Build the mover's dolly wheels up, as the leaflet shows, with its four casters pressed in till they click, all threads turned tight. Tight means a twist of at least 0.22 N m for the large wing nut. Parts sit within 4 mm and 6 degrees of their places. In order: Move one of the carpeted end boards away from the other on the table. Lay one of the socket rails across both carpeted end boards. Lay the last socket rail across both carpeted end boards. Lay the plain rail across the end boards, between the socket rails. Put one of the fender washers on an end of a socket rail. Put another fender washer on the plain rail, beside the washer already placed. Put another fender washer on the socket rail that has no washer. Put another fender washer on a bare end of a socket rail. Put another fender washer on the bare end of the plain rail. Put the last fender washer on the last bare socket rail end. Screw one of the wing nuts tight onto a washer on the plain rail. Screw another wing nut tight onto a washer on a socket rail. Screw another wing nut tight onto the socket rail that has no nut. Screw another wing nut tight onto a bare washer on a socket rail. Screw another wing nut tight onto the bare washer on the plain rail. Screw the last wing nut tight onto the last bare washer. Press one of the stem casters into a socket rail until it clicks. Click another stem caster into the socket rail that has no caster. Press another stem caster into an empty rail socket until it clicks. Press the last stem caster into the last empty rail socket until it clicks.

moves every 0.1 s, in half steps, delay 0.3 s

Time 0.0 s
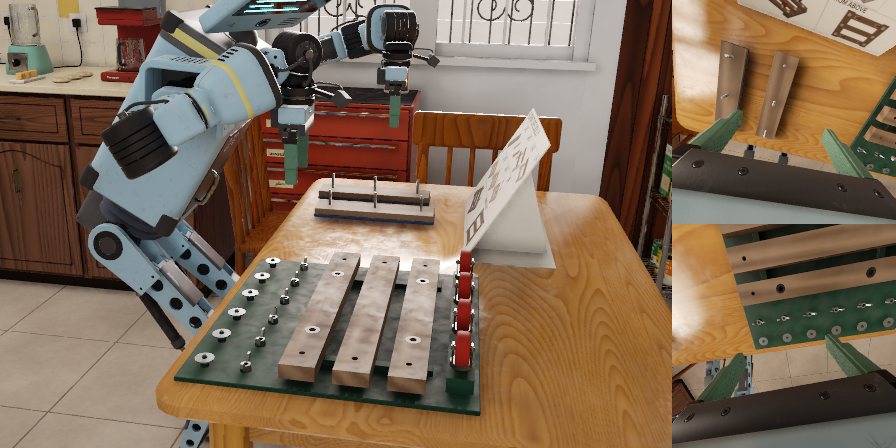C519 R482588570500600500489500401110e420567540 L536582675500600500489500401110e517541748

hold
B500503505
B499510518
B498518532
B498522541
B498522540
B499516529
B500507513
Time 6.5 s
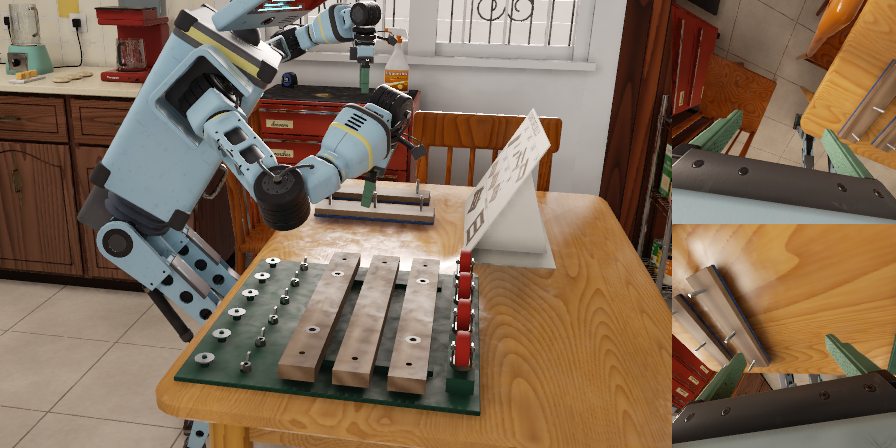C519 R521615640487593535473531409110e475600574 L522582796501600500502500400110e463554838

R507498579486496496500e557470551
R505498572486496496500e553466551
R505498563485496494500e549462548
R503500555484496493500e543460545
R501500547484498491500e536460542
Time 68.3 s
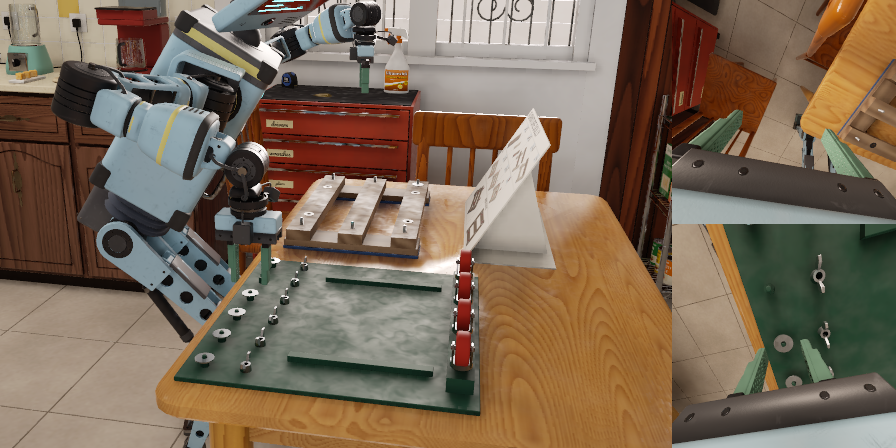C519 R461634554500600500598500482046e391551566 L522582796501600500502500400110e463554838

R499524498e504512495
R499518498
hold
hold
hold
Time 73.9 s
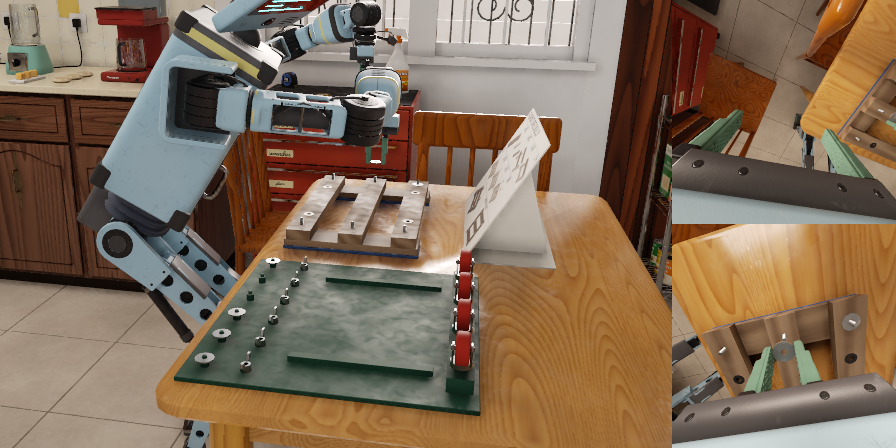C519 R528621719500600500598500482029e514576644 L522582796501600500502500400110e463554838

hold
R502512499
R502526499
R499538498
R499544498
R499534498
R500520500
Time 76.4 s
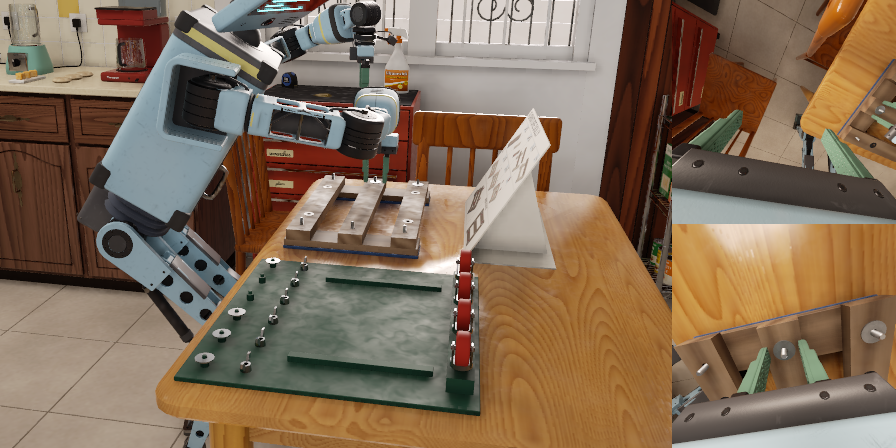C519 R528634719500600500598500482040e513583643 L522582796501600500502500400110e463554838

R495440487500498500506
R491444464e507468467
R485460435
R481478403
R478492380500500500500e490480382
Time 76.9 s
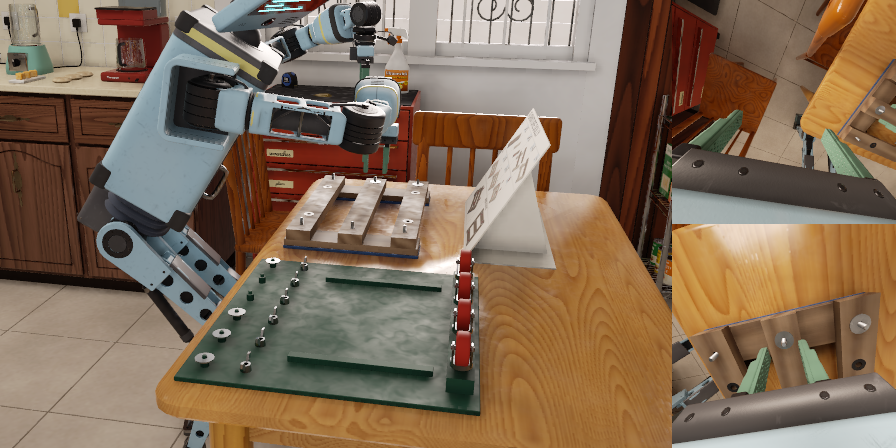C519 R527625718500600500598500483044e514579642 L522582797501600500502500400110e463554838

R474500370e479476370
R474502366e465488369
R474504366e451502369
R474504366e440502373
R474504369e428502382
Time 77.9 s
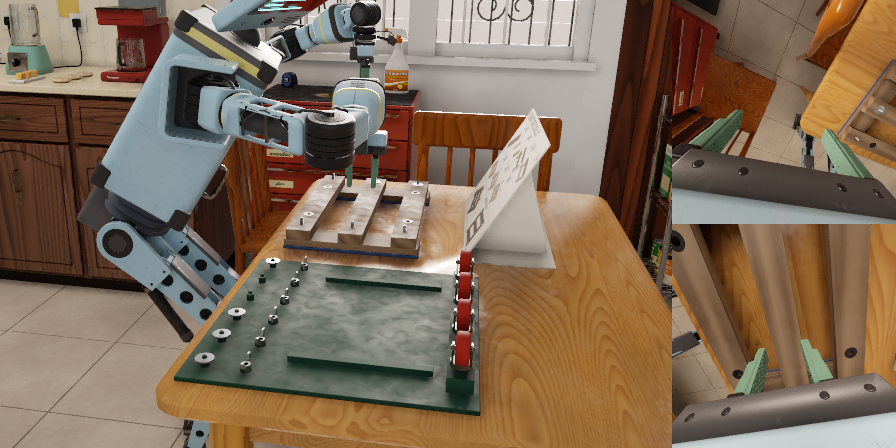C519 R515620656500600500599500483046e495574582 L522582797501600500502500400110e463554838

R461504371e360484431
R458502373
R453502373
R450502375
R446502377
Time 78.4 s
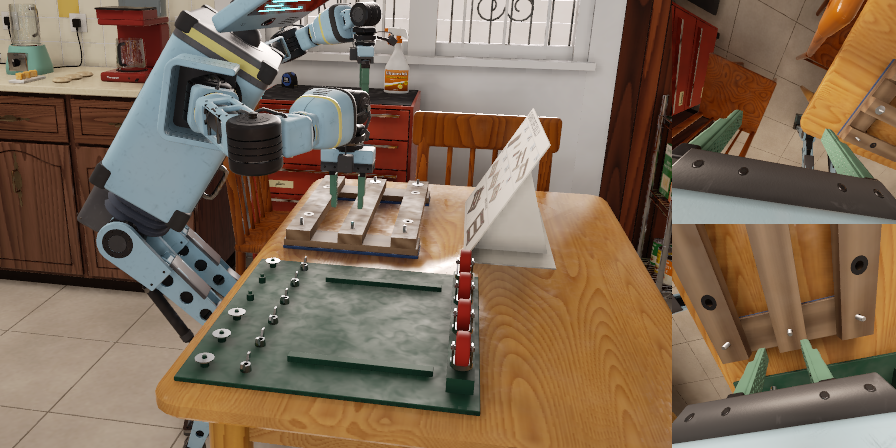C519 R505621621500600501599500483046e461571558 L522582796500600500502500400110e463554838

R444502378e368472504
R439502381
R437504382
R432504384
R430502385e414482531
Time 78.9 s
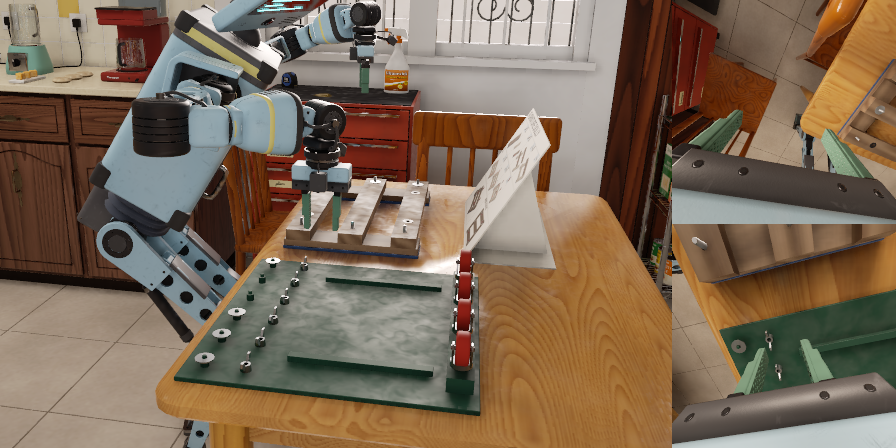C519 R492621588500600500599500483046e423562554 L522582797501600500502500400110e463554838

R429502386e428490530
R428504389e440494528
R430510397e452496524
R435520406e468498517
R452536428e486502508
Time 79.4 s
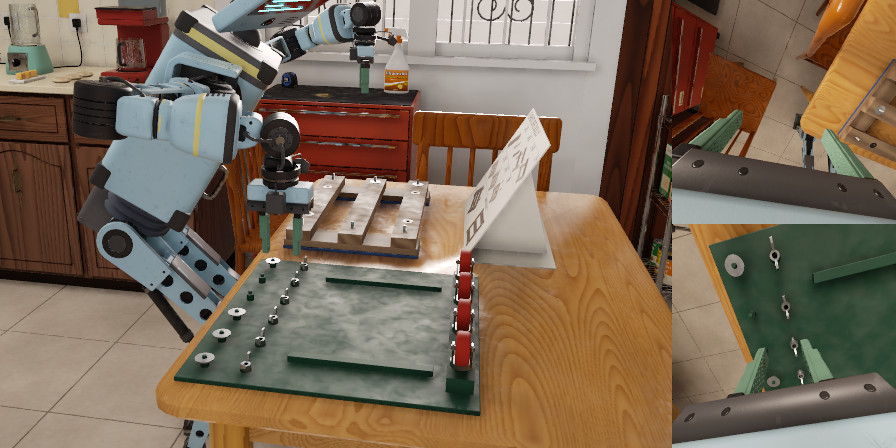C519 R473622556500600501598500483046e397557561 L522582797501600500502500400110e463554838

R468550454e498506501
R485546476e501512497
R495534491e501510497
R502516499e505500497
Re500500500
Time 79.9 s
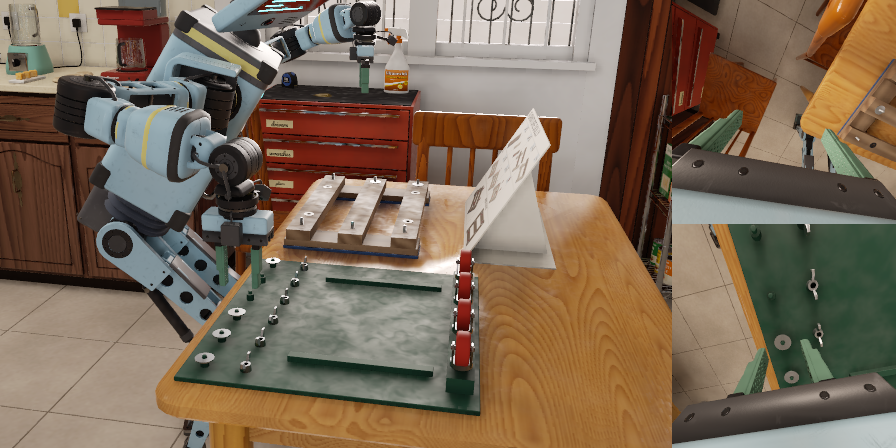C519 R458630535500600501599500483046e390557565 L522582796501600500502500400110e463554838

R501500502
R500500500500502500500
hold
R500500500
hold
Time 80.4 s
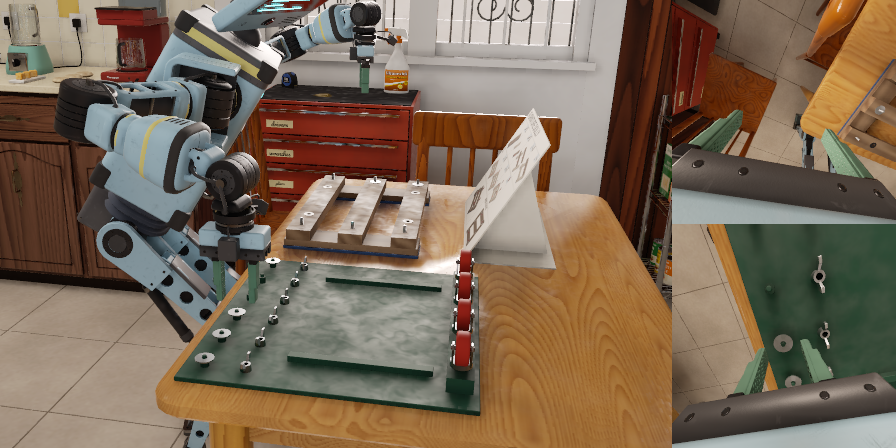C519 R458634534500600500599500483046e390558564 L522582797501600500502500400110e463554838

hold
R500506500
R500514500
R500522500
R500528500
R500524500
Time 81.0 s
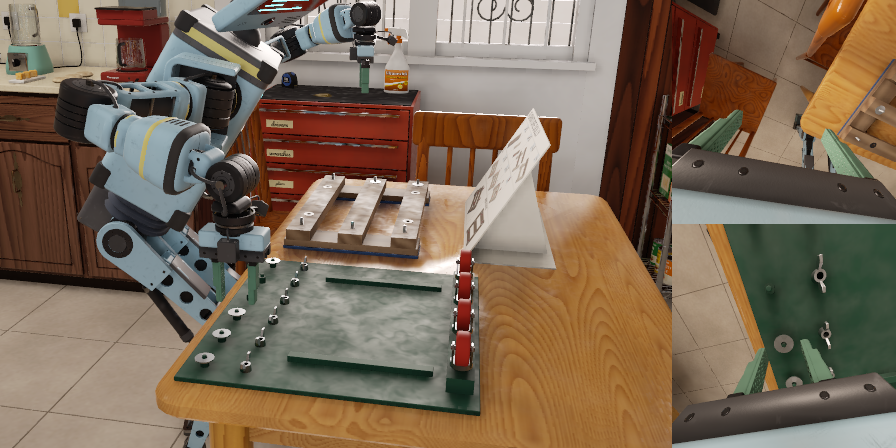C519 R458635534499600500598501482046e391558564 L522582797501600500502500400110e463554838

R500518500
hold
hold
hold
R500500500500500500477
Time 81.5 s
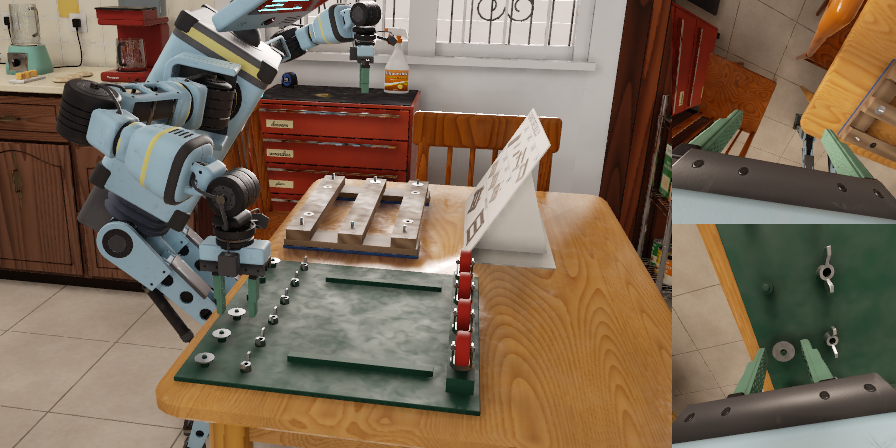C519 R458641534499600500598501482046e392559563 L522582796501600500502500400110e463554838

hold
hold
hold
hold
R500500500500500500493
R500500500500500500504
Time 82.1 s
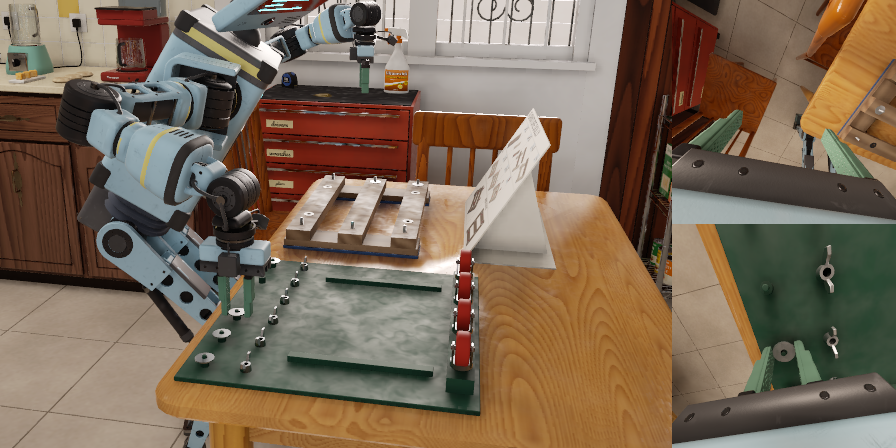C519 R458641534499600500598501482029e392559563 L522582796501600500502500400110e463554838

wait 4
R498488501
R499472503
R502448504
R508430510e492488507
R521426525e497490504
R533434543e504496498
R553456567
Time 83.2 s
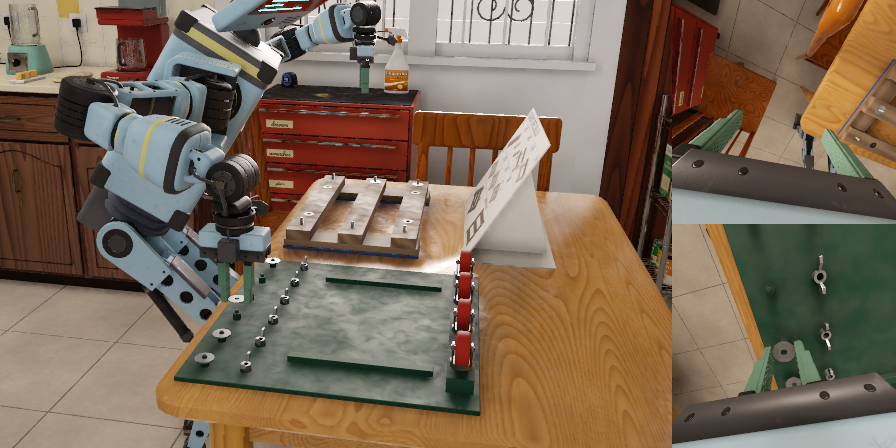C519 R458633534500600500598500482029e391557564 L522582796501600500502500400110e463554838

R566478587
R574494601
R575498607e560510472
R574500610e572520470
R570500610e582520471
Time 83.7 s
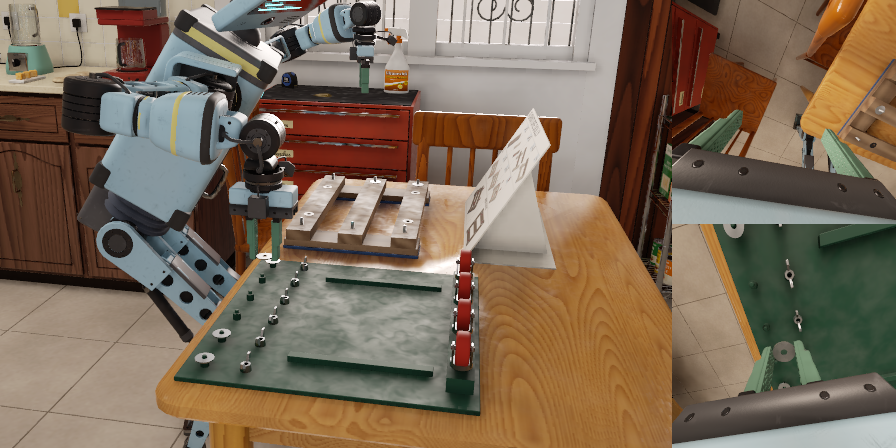C519 R471621551499600500598501482029e394556563 L522582796501600500502500400110e463554838

R567500614e595522473
R562502617e607528478
R558500619
R555500621
R548502624
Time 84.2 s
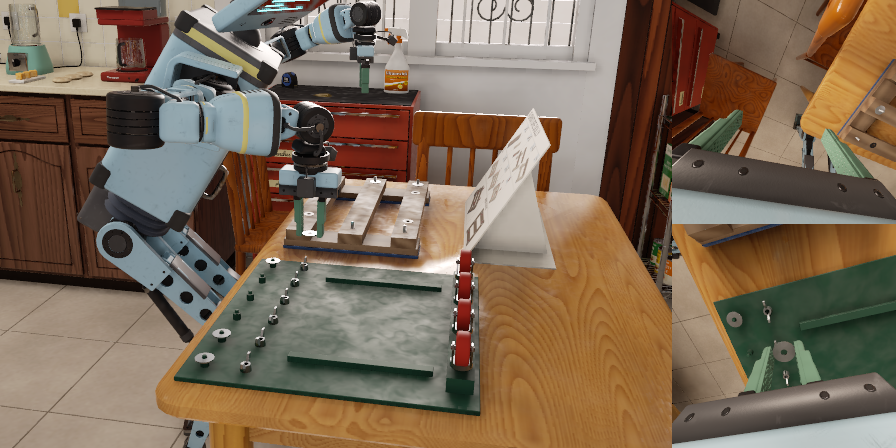C519 R490620581499600500598501482029e415560555 L522582796501600500502500400110e463554838

R541500626
R535500627
R529500628
R524500631
R518500632e633522576
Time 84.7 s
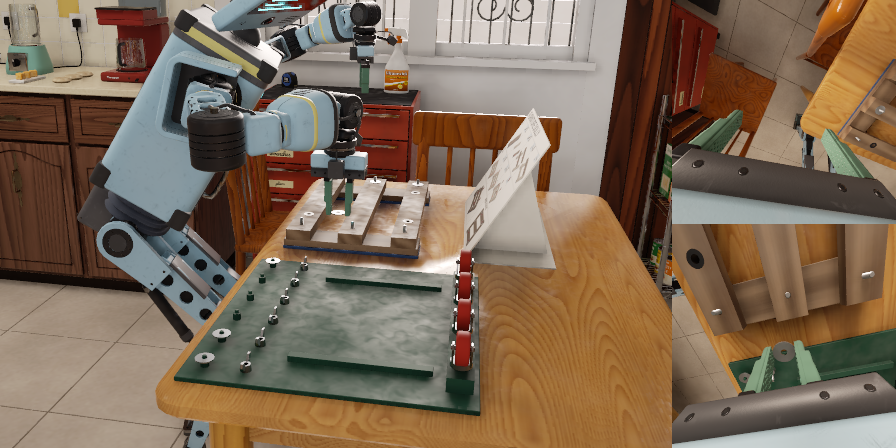C519 R503620614500600500598500482029e449568555 L522582796501600500502500400110e463554838

R511500633
R507500633
R501500632
R497500632
R491500633
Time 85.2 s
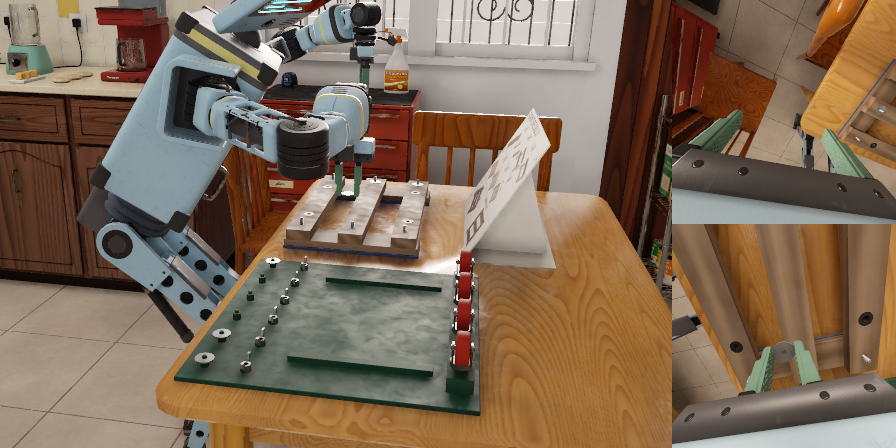C519 R508621649500600500598500482029e485576573 L522582797501600500502500400110e463555838

R486500633e564494629
R484500632e552472629
R483500630e540470631
R480500630e527486629
R481500627
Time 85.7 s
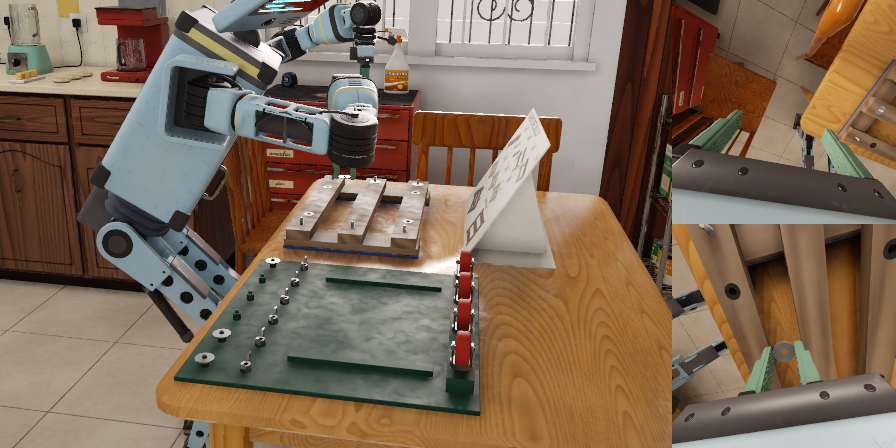C519 R506621685500600499598500482029e508578606 L522582796501600500502500400110e463554838

R481500611
R483500589
R489500563
R495500537
R500500516
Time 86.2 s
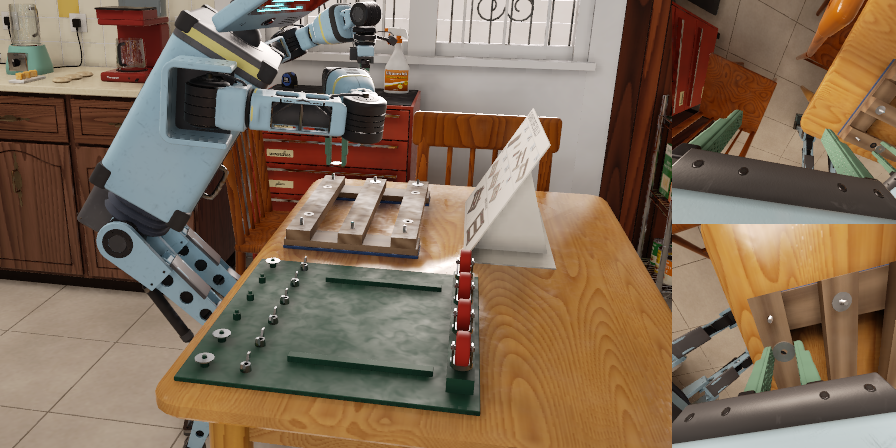C519 R501621717500600499598500482029e515574640 L522582797500600500502500400110e463554838

R500500504
hold
hold
hold
hold
hold
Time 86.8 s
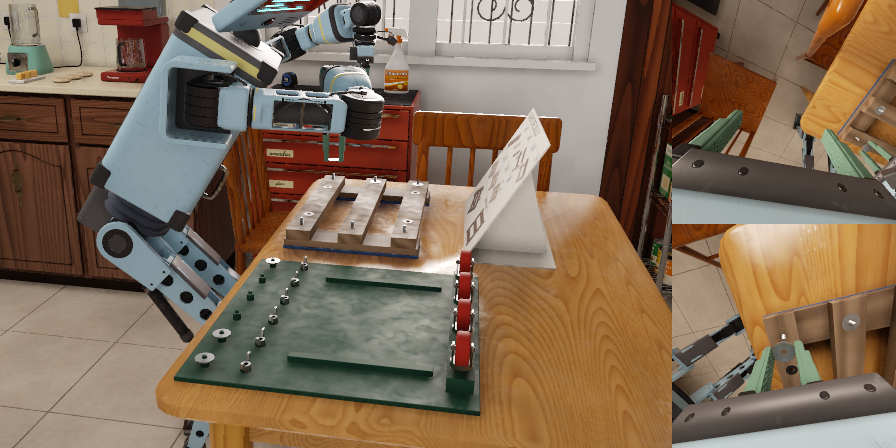C519 R499621724500600500598500482029e514574649 L522582796501600500502500400110e463554838

R500512500
R500524500
R499536498
R499542498
R500534500
R500520500
R500512500
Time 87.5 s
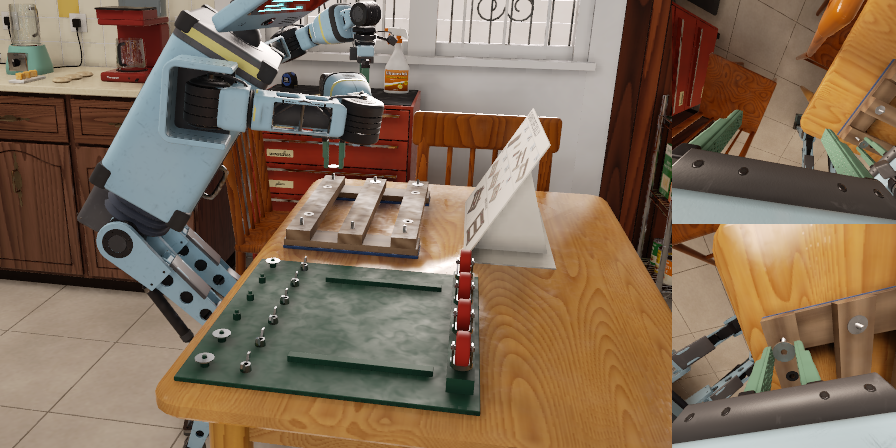C519 R499627724500600500598500482029e514577649 L522582797501600500502500400110e463554838

R500508500
hold
hold
R500500500
hold
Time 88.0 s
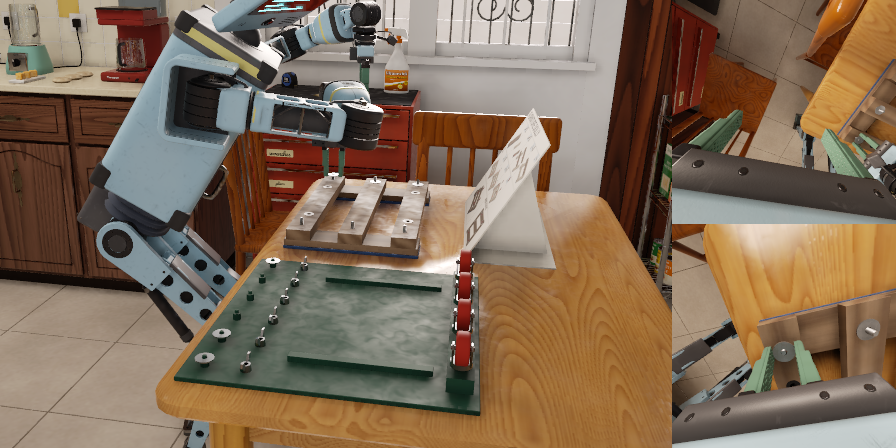C519 R499631724500600500598500482029e513580648 L522582796501600500502500400110e463554838

R500502500
R500506500
R500510500
R500510500
R500510500500500500511
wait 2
R500502500
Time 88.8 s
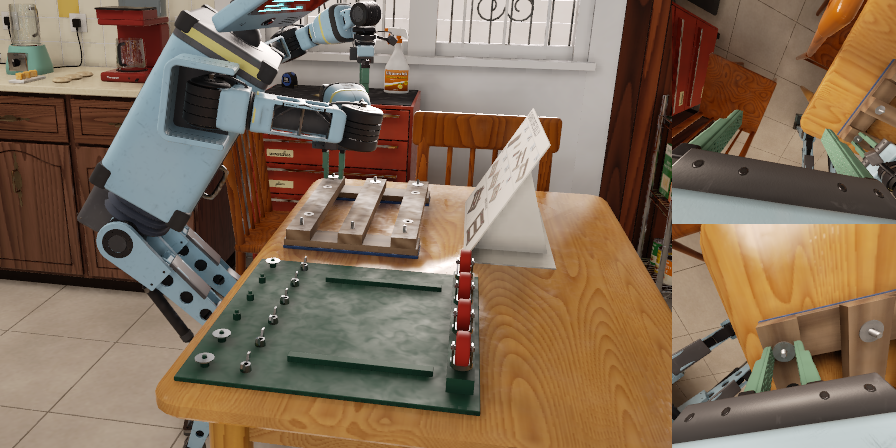C519 R499633724500600500598500482029e513581648 L522582796501600500502500400110e463554838

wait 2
R500490500e503486501
R500474500
R501456497
R505446488500500500506
R515448465
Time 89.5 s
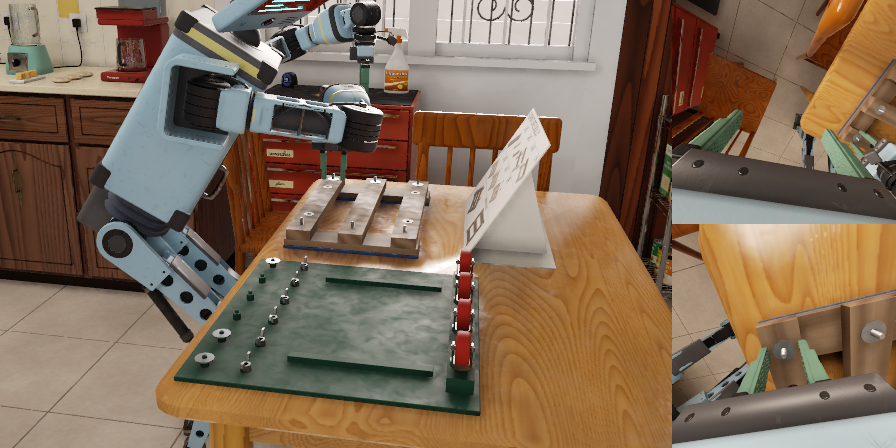C519 R499633724500600500598500482040e513580648 L522582796501600500502500400110e463554838

R524458439
R529474407
R530488383
R527498371e484498372
R523502367e473494367
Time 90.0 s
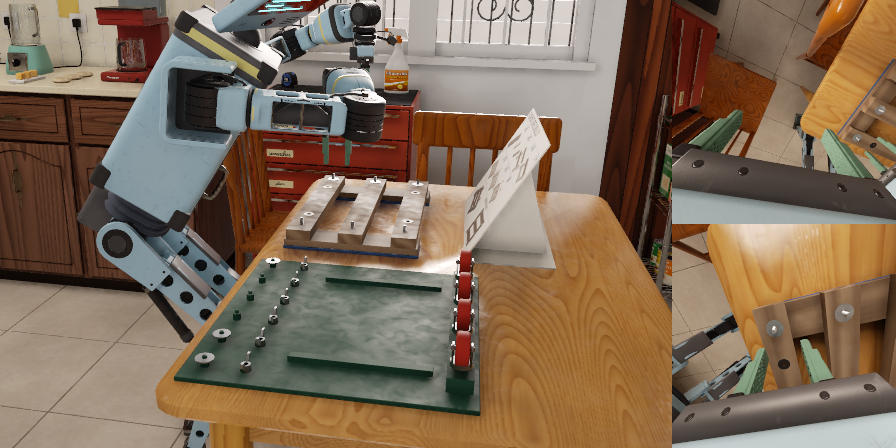C519 R502621717500600500598500482046e515574641 L522582797501600500502500400110e463554838

R516502368
R511504366
R507504366
R503504364
R498502367e408490386
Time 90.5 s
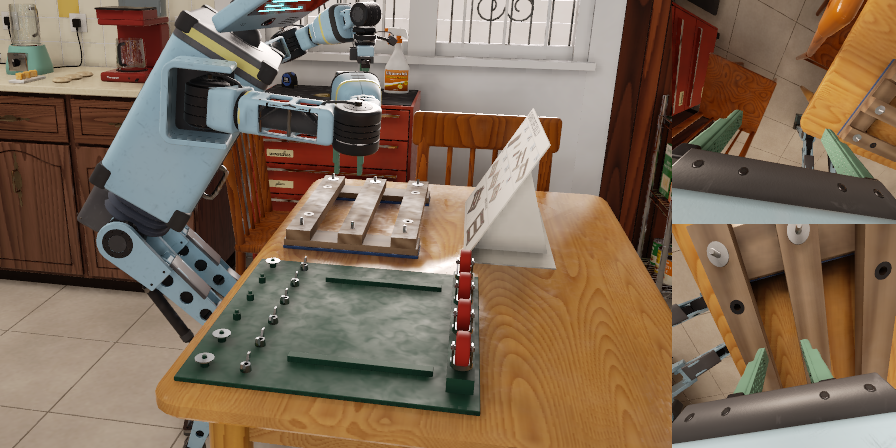C519 R509619683500600500598500482046e509573606 L522582796501600500502500400110e463554838

R493502367e397486395
R488502365e385488403
R483504365e376488415
R478502368e367484427
R475502368
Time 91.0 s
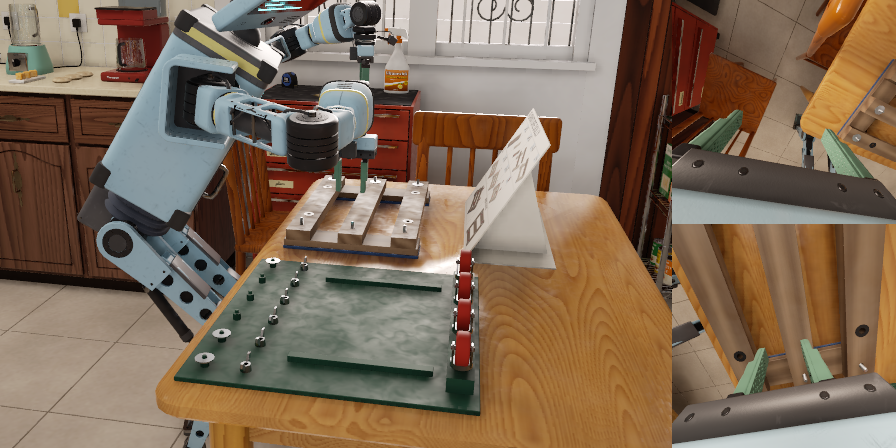C519 R509620647500600500598500482046e486572574 L522582796501600500502500400110e463554838

R469502369
R466502371
R461502371
R458502370e379480496
R456502374e391486505
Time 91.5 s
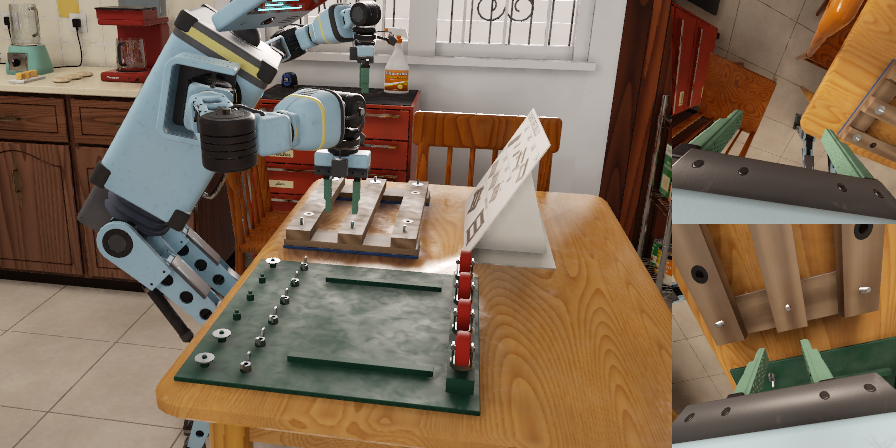C519 R502621611500600501598500482046e450568555 L522582796501600500502500400110e463554838

R455502376
R452502376
R446504377
R444502378e435490519
R444502378e448496517
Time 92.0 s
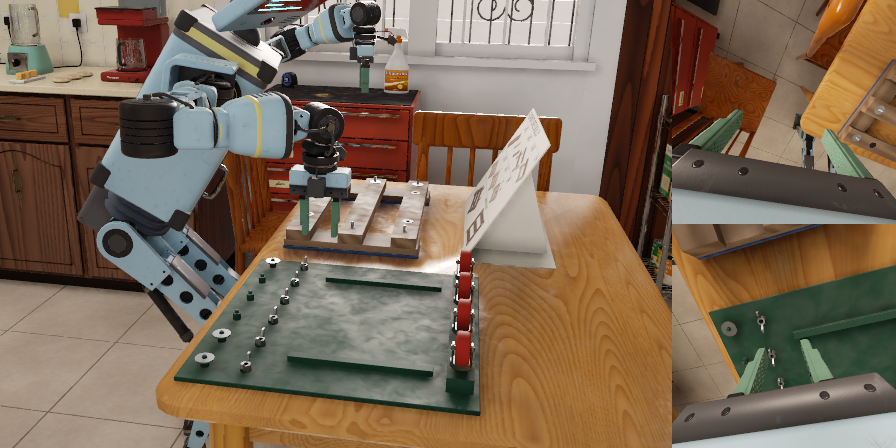C519 R491621577500600501598500482046e418562554 L522582796501600500502500400110e463554838

R444502380e460498515
R442502381e470496512
R440502382e482498508
R441500380e490502503
R439502381e502504499
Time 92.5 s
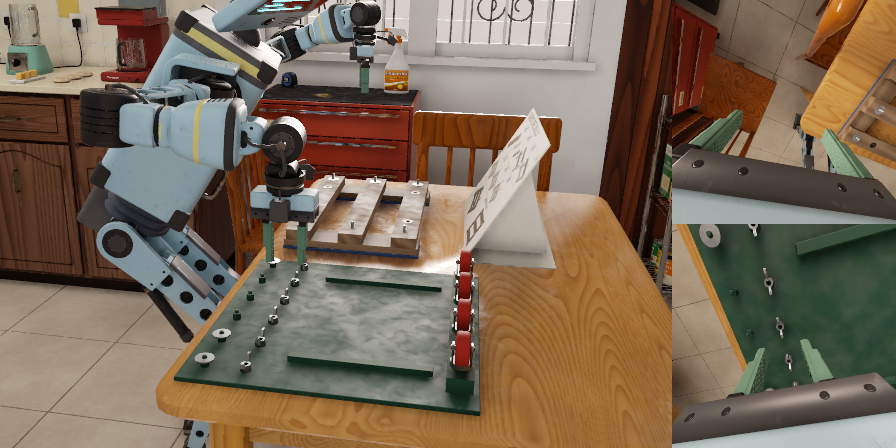C519 R476622544500600501598501482046e401560559 L522582796501600500502500400110e463554838

R440504382e511502496
R442512390e524510489
R450520400
R462538423
R477550449
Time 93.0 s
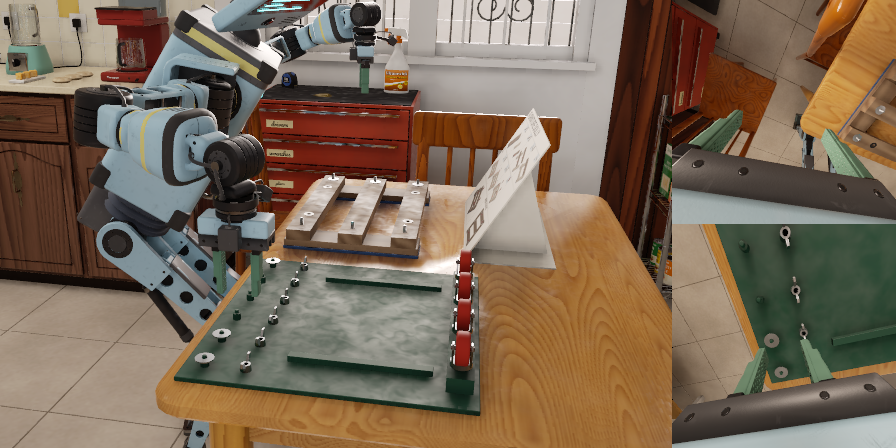C519 R459623512499600501598501482046e400560560 L522583796500600500502500400110e463554838

R491546475
R498534492
R502518499
hold
hold
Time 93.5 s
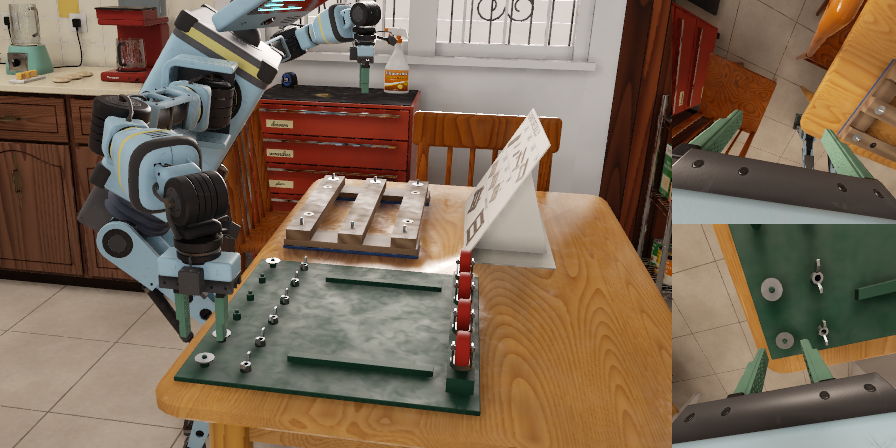C519 R450632494499600500598501482046e407564557 L522582796501600500502500400110e463554838

hold
hold
R500506500
R500514500
R502522499
R502528499
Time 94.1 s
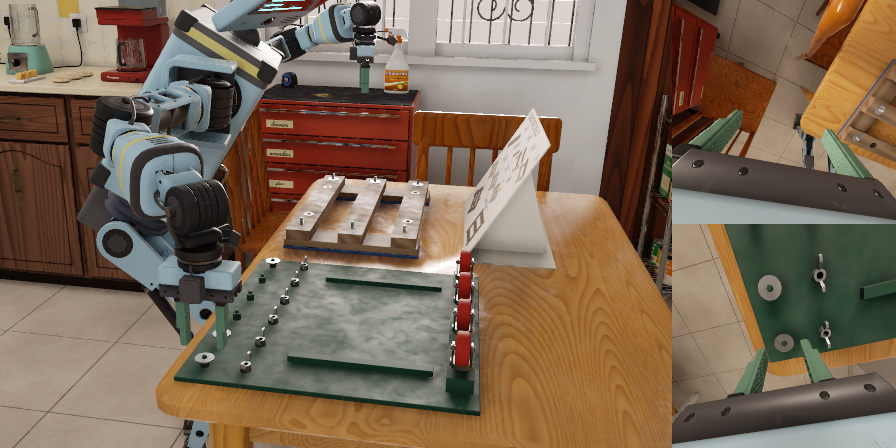C519 R450634494499600500598501482046e408564557 L522582797501600500502500400110e463554838

R500526500
R500518500
R500508500
hold
hold
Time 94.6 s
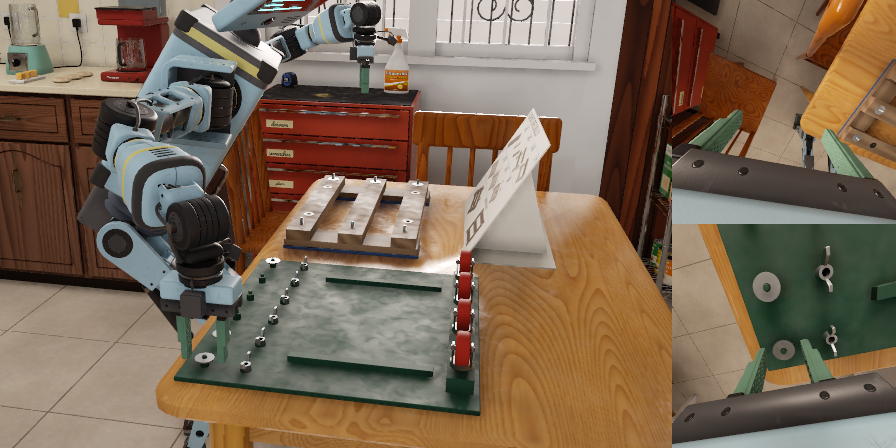C519 R450640494499600500598501482046e409565556 L522582796501600500502500400110e463554838

R502500499500500500477
hold
hold
hold
hold
R500500500500500500493
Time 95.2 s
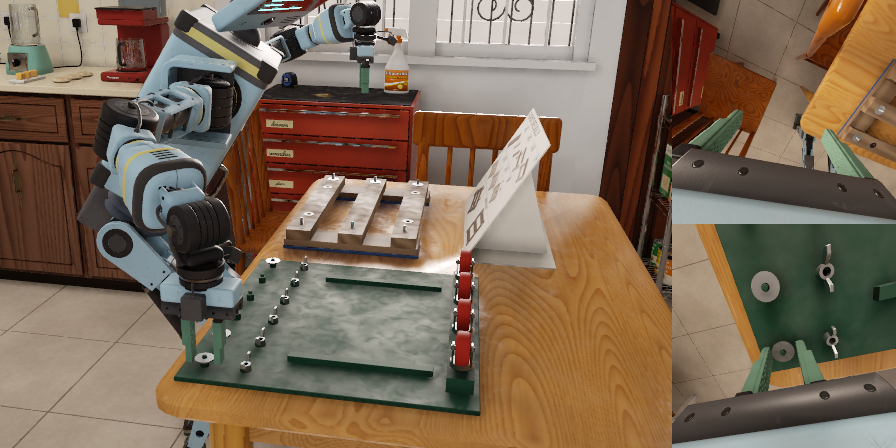C519 R450641494499600500598501482029e410566556 L522582796501600500502500400110e463554838

R500500500500500500504
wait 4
R500488500
R501474502
R500450504
R505430509
R513426523
R526434538e481490506
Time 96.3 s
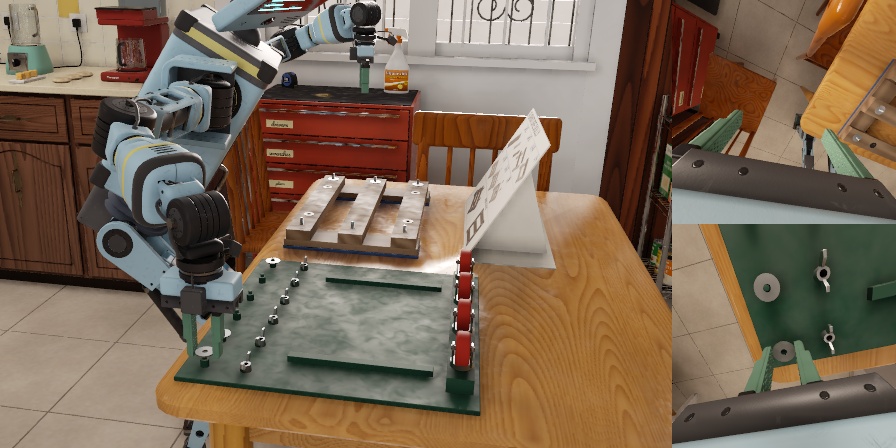C519 R450637494499600500598501482029e409565556 L522582796501600500502500400110e463554838

R542454559
R556474581
R565490597
R570498603
R574502605
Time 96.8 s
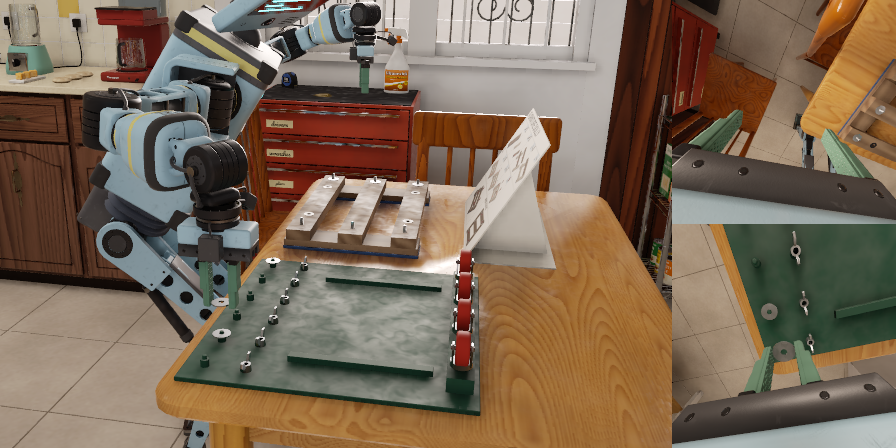C519 R458621504499600499598501482029e404561558 L522582796501600500502500400110e463554838

R575502607e518508492
R575502607
R575502607
R575502607
R574500605
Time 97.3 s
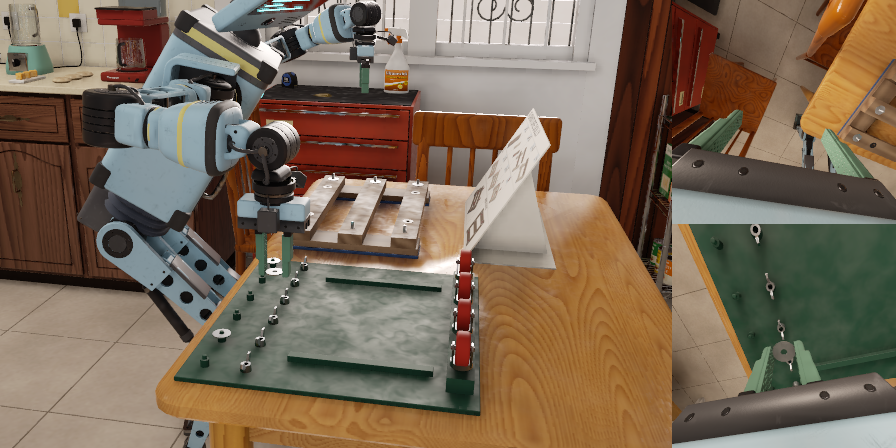C519 R477620532499600499598501482029e404560558 L522582796501600500502500400110e463554838

R574502605
R574502605
R573500604
R572500606
R573500608
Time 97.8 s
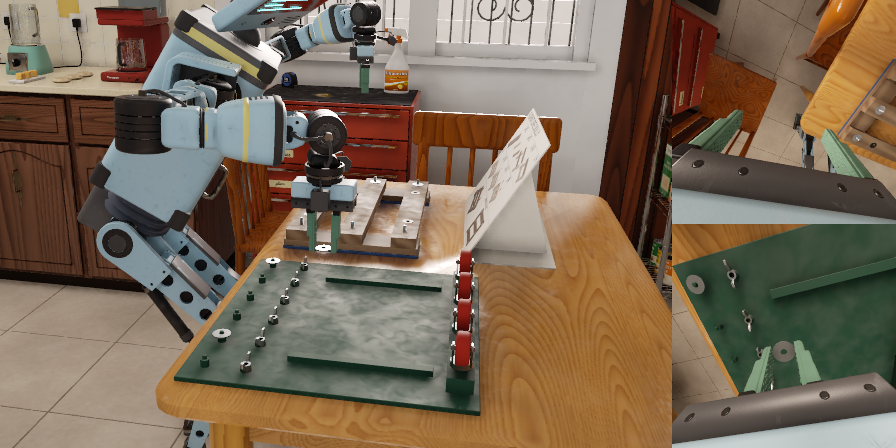C519 R497621561499600500598501482029e418561554 L522582796501600500502500400110e463554838

R574500605
R573500604
R573500604e614518529
R571500605e612514539
R569498601e607510546
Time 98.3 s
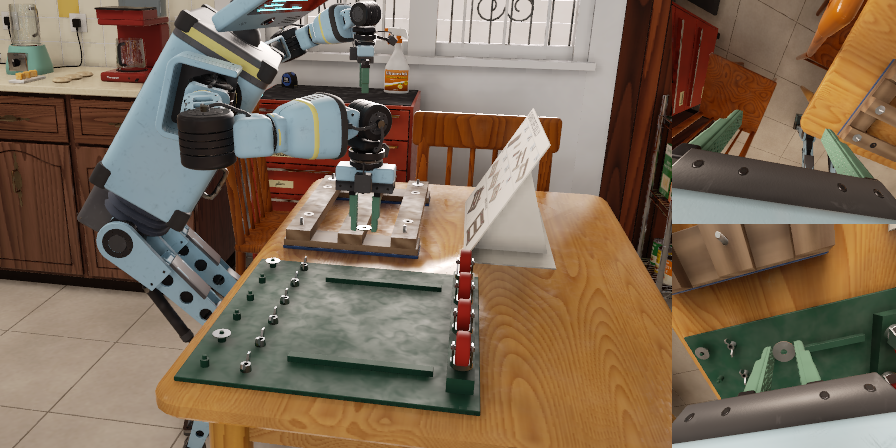C519 R516621589499600500598501482029e445567554 L522582796501600500502500400110e463554838

R561502590e592512548
R550500571e570508541
R534500550e546502530
R521500530
R510500515
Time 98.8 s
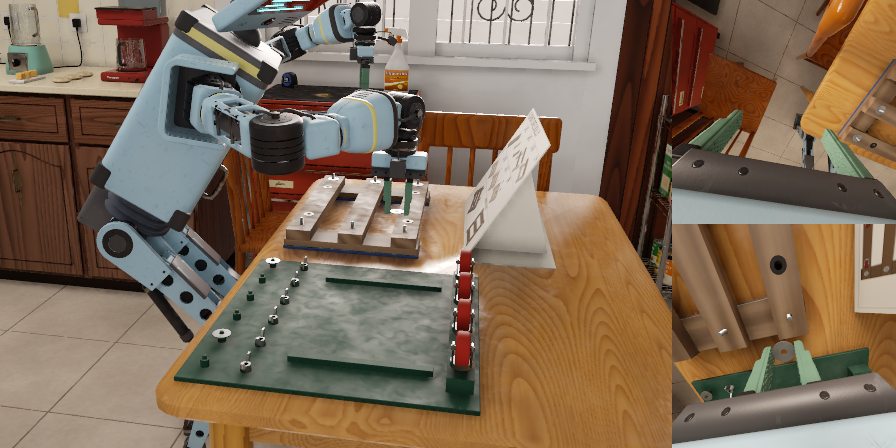C519 R534621615499600500598501482029e474572565 L522582797500600500502500400110e463554838

hold
hold
hold
hold
hold
hold
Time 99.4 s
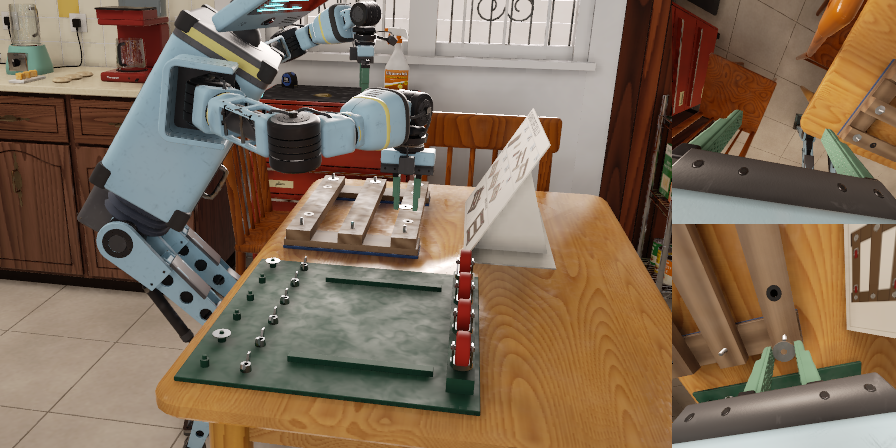C519 R538621621500600500598500482029e481572570 L522582796501600500502500400110e463554838

R499512498
R499526498
R498538496
R500542496
R501534497
R500520500
R500512500
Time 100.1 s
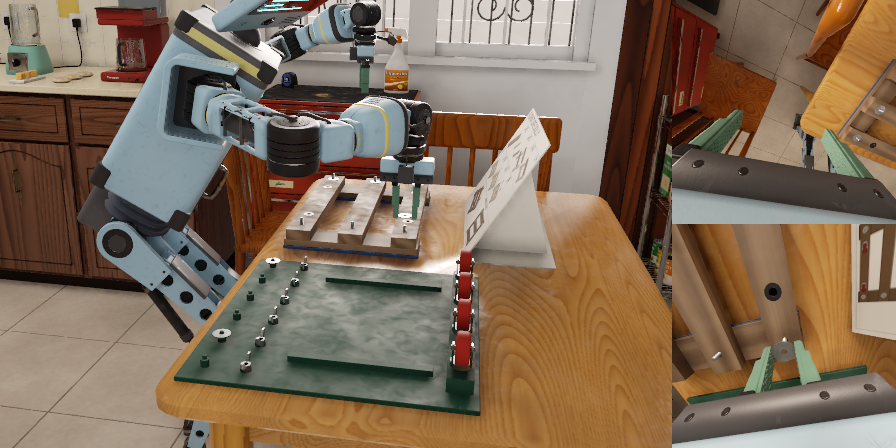C519 R538627620500600500598500482029e481574569 L522582797501600500502500400110e463554838

R500508500
R500506500
hold
hold
hold
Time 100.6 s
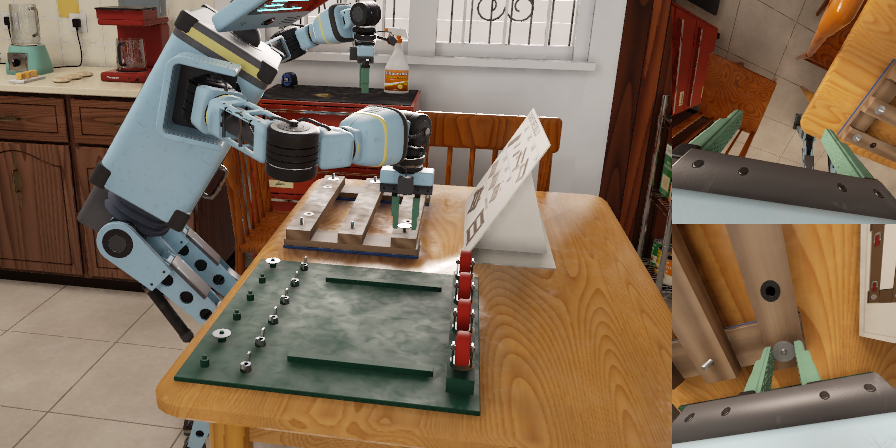C519 R538631620500600500598500482029e480576569 L522582797501600500502500400110e463554838

R500504500
R500508500
R500510500
R500510500500500500511
R500508500
hold
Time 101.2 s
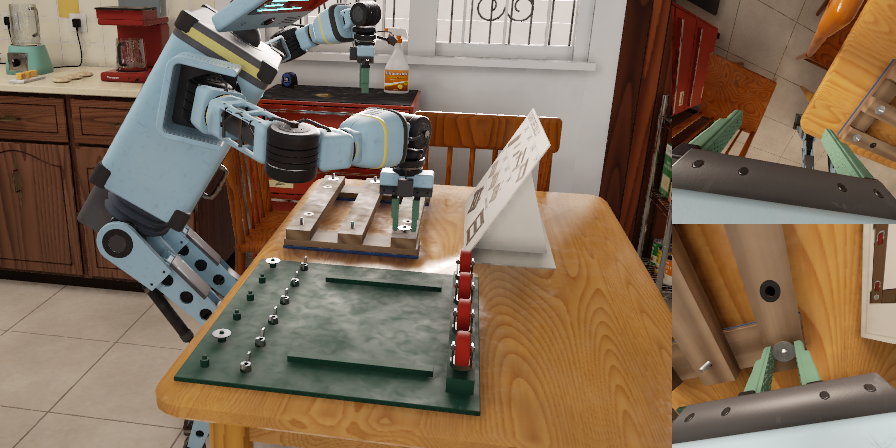C519 R538633620500600500598500482029e480576569 L522582796501600500502500400110e463554838

R500502500
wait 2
R500490500
R500476500
R498454496
R492442490500500500506
R479444475
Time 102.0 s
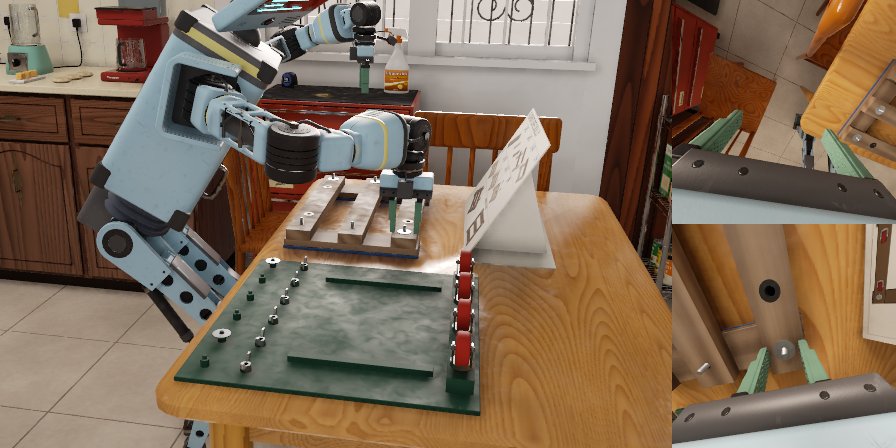C519 R538633620500600500598500482040e480577570 L522582796501600500502500400110e463554838

R462460452
R444478428
R430492410
R421500402
R419504398
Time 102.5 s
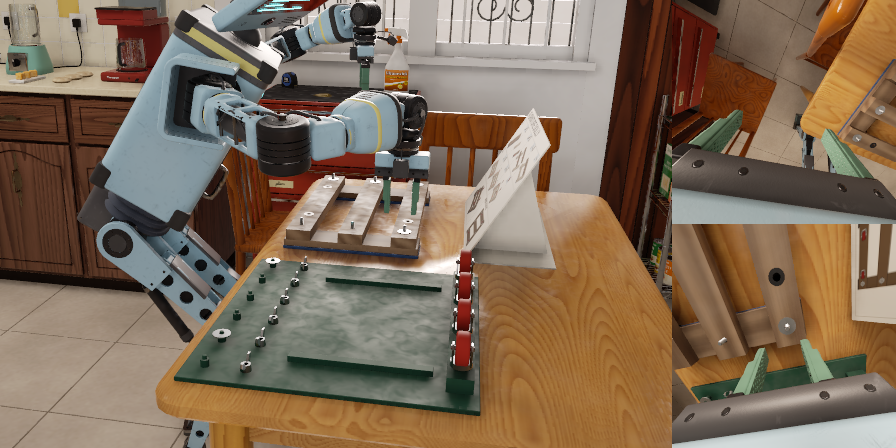C519 R534620615500600500598500482046e475572565 L522582797501600500502500400110e463554838

R418506397
R420504400
R421502397e385478490
R421504397
R419504398
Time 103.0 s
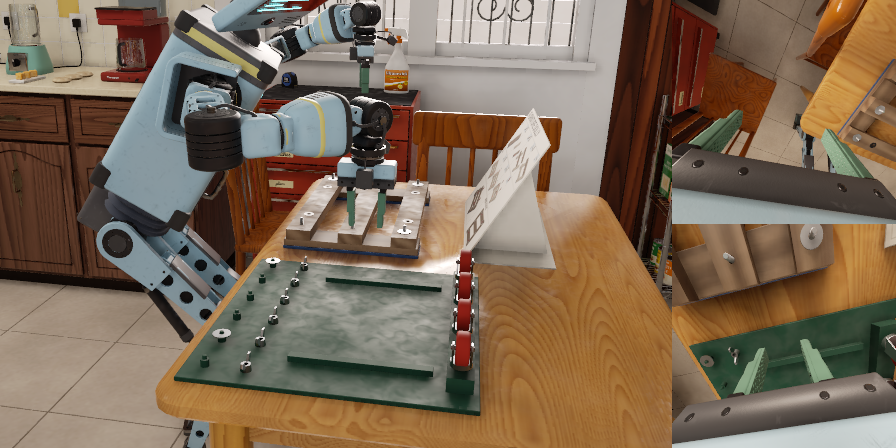C519 R513620589500600500598500482046e445567554 L522582796501600500502500400110e463554838

R419504398
R419504398e417488518
R419504398
R421504397
R419504398
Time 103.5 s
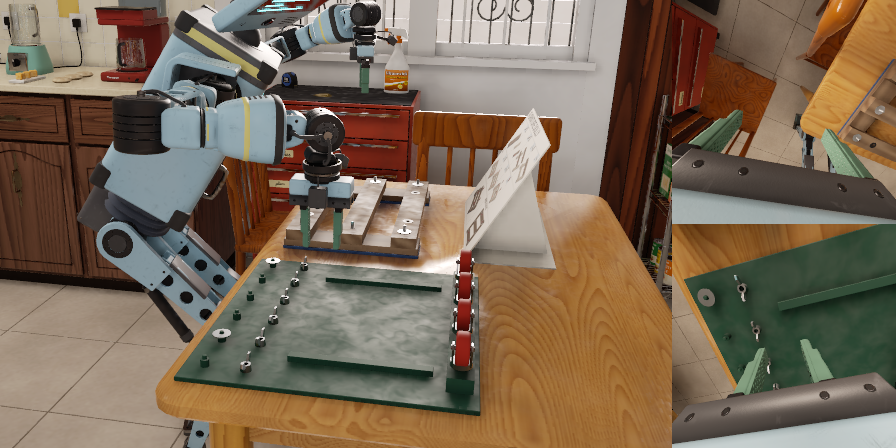C519 R491621561500600500598500482046e415561555 L522582796501600500502500400110e463554838

R419504398e453500519
R420506400
R426512406
R435522415
R453538439
